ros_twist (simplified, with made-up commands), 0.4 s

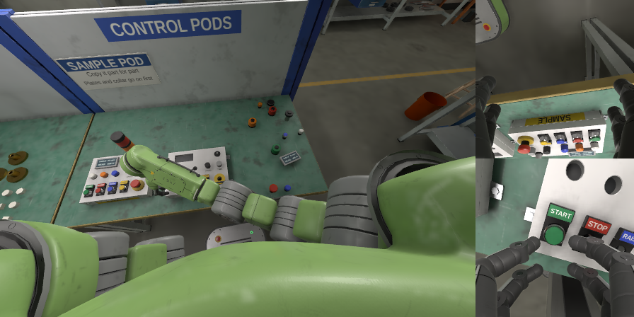R 360 244 94, 0 -1 -100, 30 -95 0, 31, tips 18 -23 146, 18 23 146, -18 23 147, -18 -22 146. L 151 576 124, 31 -9 -95, 28 96 0, 126, tips 18 74 147, 18 -74 147, -18 -74 147, -18 74 147. Base. Head -10 62. Camera 95 -8 771, 46 -8 -88, -18 -98 0

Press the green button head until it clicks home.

right_twist: {linear: {x: 0.002, y: 0.001, z: -0.004}, angular: {x: 0.02, y: 0.00, z: 0.00}}
right_gripper: {position: 0.023}
right_thumb: {thumb_x: 0.003, thumb_y: 0.009, thumb_z: 0.000}
right_index: {index_x: 0.000, index_y: -0.008, index_z: 0.000}
right_middle: {middle_x: 0.000, middle_y: -0.011, middle_z: 0.001}
right_ring: {ring_x: 0.000, ring_y: 0.010, ring_z: 0.000}
left_twist: {linear: {x: 0.000, y: 0.000, z: 0.000}, angular: {x: 0.00, y: 0.00, z: 0.00}}
left_gripper: {position: 0.126}
left_thumb: {thumb_x: 0.000, thumb_y: 0.000, thumb_z: 0.000}
left_index: {index_x: 0.000, index_y: 0.000, index_z: 0.000}
left_middle: {middle_x: 0.000, middle_y: 0.000, middle_z: 0.000}
left_ring: {ring_x: 0.000, ring_y: 0.000, ring_z: 0.000}
cmd_vel: {linear: {x: 0.000, y: 0.000}, angular: {z: 0.000}}
head: {pan: 0.00, tilt: 0.00}
